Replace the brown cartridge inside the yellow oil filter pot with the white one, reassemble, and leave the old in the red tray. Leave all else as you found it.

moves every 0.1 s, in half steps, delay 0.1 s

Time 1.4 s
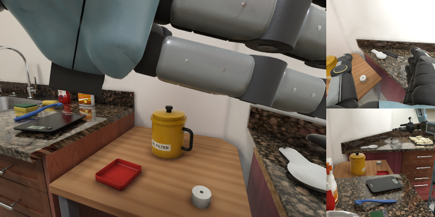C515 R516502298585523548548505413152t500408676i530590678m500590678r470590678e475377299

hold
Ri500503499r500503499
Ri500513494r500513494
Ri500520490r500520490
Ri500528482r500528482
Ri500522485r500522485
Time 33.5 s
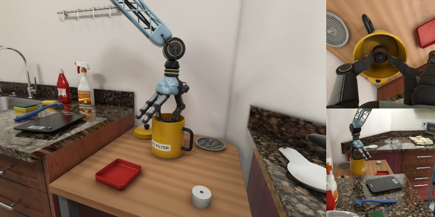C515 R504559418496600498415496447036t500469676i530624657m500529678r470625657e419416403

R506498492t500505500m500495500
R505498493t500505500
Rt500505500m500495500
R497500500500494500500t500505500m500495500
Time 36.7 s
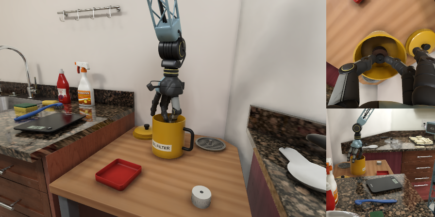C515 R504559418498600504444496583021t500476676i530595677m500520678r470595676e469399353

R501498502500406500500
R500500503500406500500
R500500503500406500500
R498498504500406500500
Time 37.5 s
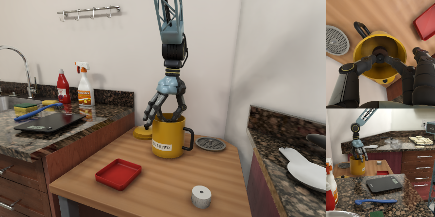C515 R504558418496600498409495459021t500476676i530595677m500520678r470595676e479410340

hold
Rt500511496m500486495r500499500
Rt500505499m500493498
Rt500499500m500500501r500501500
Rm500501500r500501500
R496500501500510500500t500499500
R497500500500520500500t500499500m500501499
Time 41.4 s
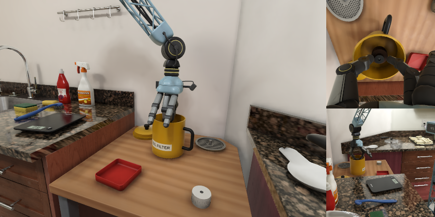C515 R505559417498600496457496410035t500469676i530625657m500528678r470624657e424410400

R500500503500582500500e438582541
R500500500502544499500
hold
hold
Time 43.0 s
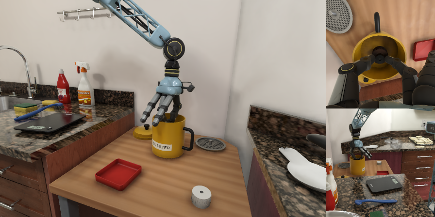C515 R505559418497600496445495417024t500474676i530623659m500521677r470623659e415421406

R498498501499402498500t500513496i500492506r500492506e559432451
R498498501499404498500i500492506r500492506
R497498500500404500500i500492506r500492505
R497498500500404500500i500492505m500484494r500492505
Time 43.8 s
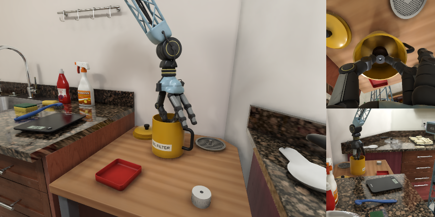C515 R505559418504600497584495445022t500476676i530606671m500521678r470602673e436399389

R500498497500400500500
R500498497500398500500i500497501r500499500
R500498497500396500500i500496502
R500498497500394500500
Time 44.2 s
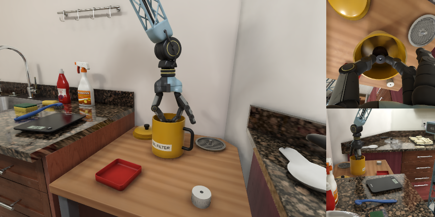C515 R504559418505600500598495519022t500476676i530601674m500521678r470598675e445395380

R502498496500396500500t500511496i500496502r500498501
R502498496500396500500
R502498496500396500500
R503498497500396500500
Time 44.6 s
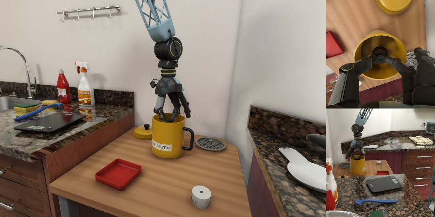C515 R504559418503600504555495583022t500476676i530597676m500521678r470596676e455394369

R503498497498396501500i500498500r500499500
R503498497498396501500
R503498497500396500500
R502498499500398500500
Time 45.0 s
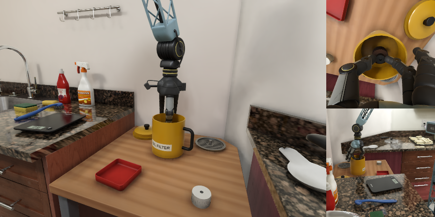C515 R504559418499600504479496598022t500476676i530595676m500521678r470595676e464397358

R502498499500400500500
R503500500500402500500
R503500500500402500500
R501500502500404500500
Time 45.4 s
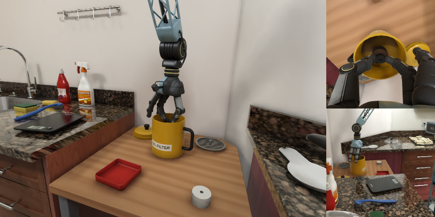C515 R504559418497600503423496563022t500476676i530595676m500521678r470595676e470400352

R500500500500404500500
R500500500500404500500
R500500500500406500500e523528472
R500500503500422500500
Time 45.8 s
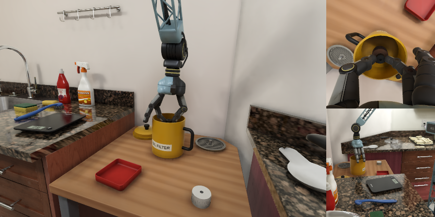C515 R504559418496600499401496485022t500476675i530595676m500521678r470595676e477407343

R500498503500458500500
hold
Rt500509497i500500501m500484494r500499500
R500500500t500506498i500499501m500490496
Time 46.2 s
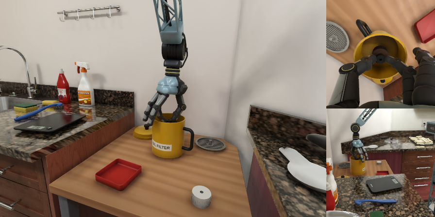C515 R504558418496600498409495458022t500476675i530595676m500522678r470595676e478408342

Rt500503499m500494498
Rt500501500i500499500m500499500r500501500
Rt500499500i500500499m500499500
Rm500500499
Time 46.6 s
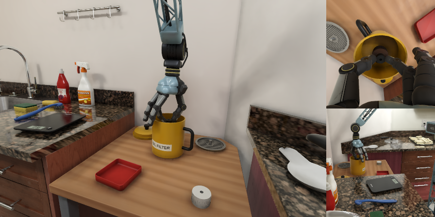C515 R504558418496600498409495459024t500476676i530594677m500523678r470594676e478408342

R499500498500502500500t500499500m500500499
R499500498500510500500t500499500m500501500
R500500500500522500500t500496499i500503499m500504500r500502499
R500500500500540500500t500495499m500505500
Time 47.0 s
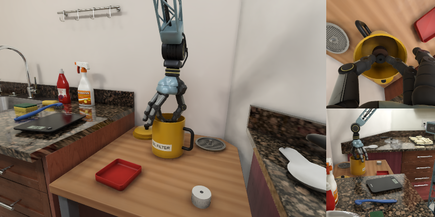C515 R504559418496600498408495462027t500474676i530594676m500524678r470595676e477408342

R499500498500560500500t500496500i500507497m500503500r500507497
R499498498500580500500i500514492r500516491
R500498500500590500500i500517490r500517490
R500498500500594500500i500516490r500516489
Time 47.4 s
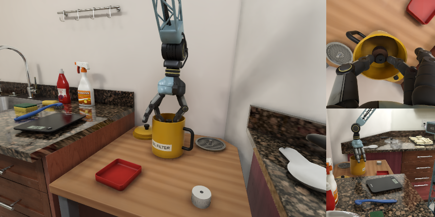C515 R504559418495600500400495505035t500470675i530601673m500528678r470602673e475405345

R499500498500594500500i500512492r500514489
R500498497500596500500i500509494r500511492
R499500498500598500500i500508494r500507494
R498498501500598500500
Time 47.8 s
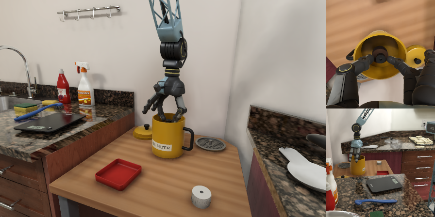C515 R504559418497600503429495570035t500470676i530619662m500528678r470621660e469400352

R498498501500600500500i500503497
R499500498500602500500r500501499
R499500498500602500500
R498498501500602500500
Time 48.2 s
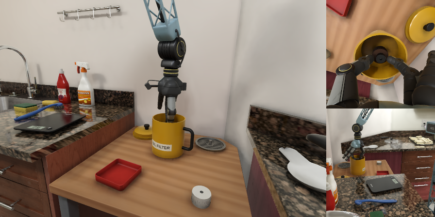C515 R504559418500600504499496600035t500470676i530624657m500528678r470624657e462396361

R497498500500604500500
R497500500500606500500
R498500501500606500500
R498500501499604498500
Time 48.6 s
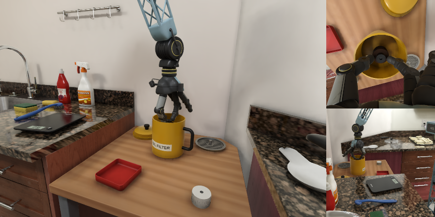C515 R504558418503600504571496570035t500470676i530624657m500528678r470624657e452394372

R500500500499604498500e454510548
R498500501500602500500
R500500500500602500500
R500500500500600500500
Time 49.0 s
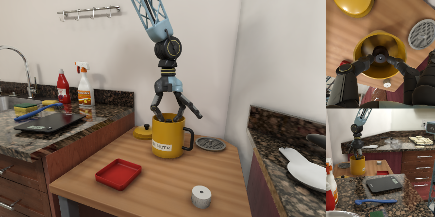C515 R504559418504600500599496488035t500470676i530624657m500528678r470624657e440397385

R498500501500598500500
R500500500500596500500
R500500500500594500500
R500500500500594500500
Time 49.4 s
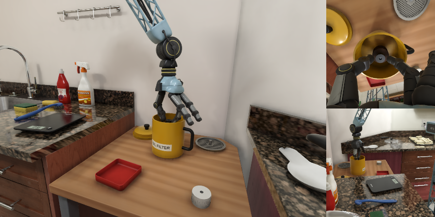C515 R504558418503600497571496429035t500470676i530624657m500528678r470624657e433401391

R500500500500594500500
R500500500500594500500
R500502500498592501500
R500500500498590501500
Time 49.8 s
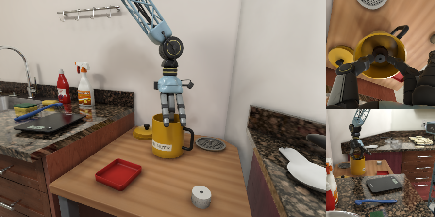C515 R504558418500600496506496400035t500470676i530624657m500528678r470624657e427406397

R502500499500590500500e476528521
R500502497500590500500e457550535
R499500498500580500500e443564542
R498500504500544500500
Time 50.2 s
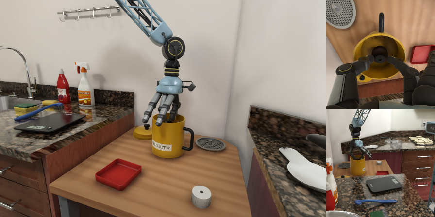C515 R505558417497600496440495420035t500470676i530624657m500528678r470624657e420414403

hold
R505500496500500500500
hold
Rt500502500m500498500
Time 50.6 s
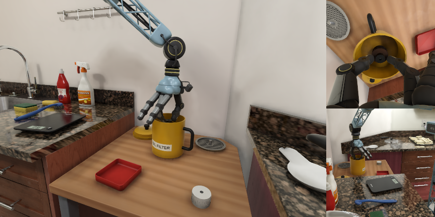C515 R505558418496600497425495434035t500470676i530624657m500528678r470624657e416419405

R500498497t500505500m500495500
hold
R502500496t500505500m500495500
R500500500500498500500t500505500m500495500
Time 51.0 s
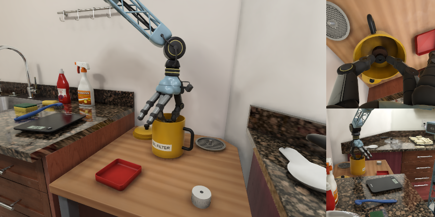C515 R505558417496600497426495433028t500473676i530624657m500524678r470624657e416419405

R500500500500490500500t500499500m500495500
R500500500500478500500t500501500m500499500e498502501
R497500500500462500500t500505498i500498502m500493497r500498502
R497502500500444500500t500511497i500494505m500487495r500495505e511480491
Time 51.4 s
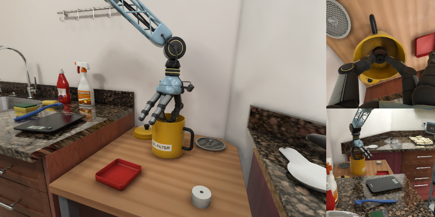C515 R505558417497600497432495427025t500474676i530624657m500521678r470624657e416419405

R499500498500426500500t500513496i500493506m500484494r500493506e540450470
R498500501499414498500i500492506r500492506e546444465
R497498500499408498500t500513496i500492506r500492506
R497498500500408500500i500492506r500492506
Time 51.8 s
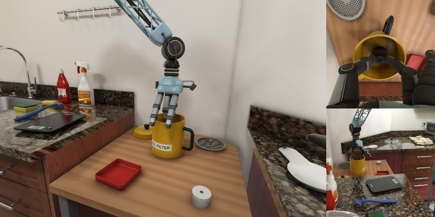C515 R505559417499600495478495403021t500475676i530618662m500519677r470618663e423411400

R497498500500408500500t500512496i500492505r500492505
R497500497500408500500i500492505r500492505
R497500497500408500500i500492505r500492505
R497500497497408500500i500492505r500492505
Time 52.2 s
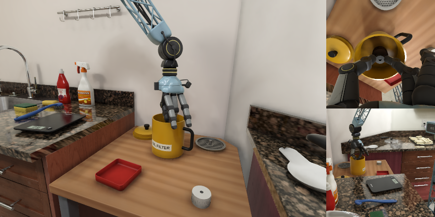C515 R505558418502600496546495411021t500475676i530608669m500520677r470608669e428404395

R497500497497406500500i500492505r500492505
R497500497500404500500i500492504r500494503
R499500496500402500500
R499498496500402500500
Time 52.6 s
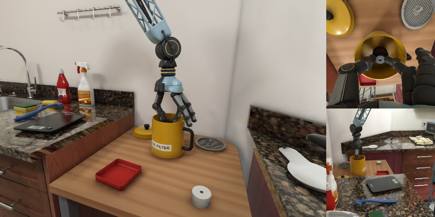C515 R504559418505600499596495473021t500475676i530598675m500520677r470599675e437397387

R499500496498400501500i500497501r500497501
R500500494498396501500
R502498496500396500500
R502498496500396500500
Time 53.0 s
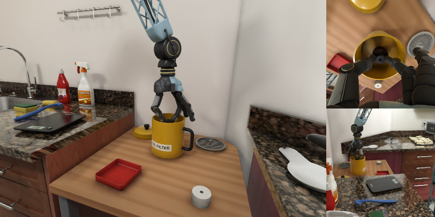C515 R504559418505600501592495539021t500476676i530595676m500520678r470596676e445395380

R502500496500394500500
R502500496498392501500
R505500496498394501500
R505500496500396500500
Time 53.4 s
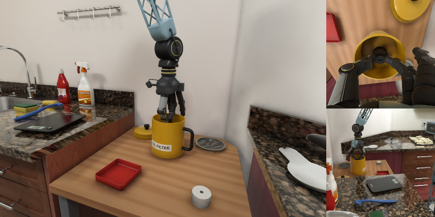C515 R504558418502600504535496593021t500476676i530594676m500520678r470595676e455394369

R504500499500396500500
R504500499500396500500
R504500499500396500500
R504498502500398500500
